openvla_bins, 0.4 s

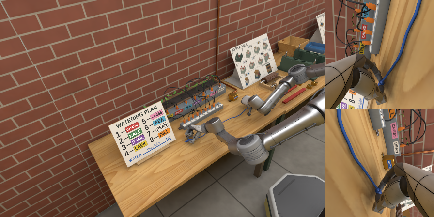R 653 -18 1544, 63 31 72, -54 -49 68, 1, tips 18 38 122, 19 63 123, 7 48 68, -11 46 61. L 166 208 1345, -52 81 27, 45 53 -72, 1, tips 18 -38 122, 23 -62 123, 7 -49 67, -11 -46 60. Base. Camera 1003, -12 -79 -60

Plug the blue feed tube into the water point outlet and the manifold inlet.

122 114 122 111 121 143 0 127 122 131 127 134 132 128 129 127 128 128 128 136 114 124 139 121 121 1 128 132 130 127 124 130 128 128 128 128 128 128 128 128 128
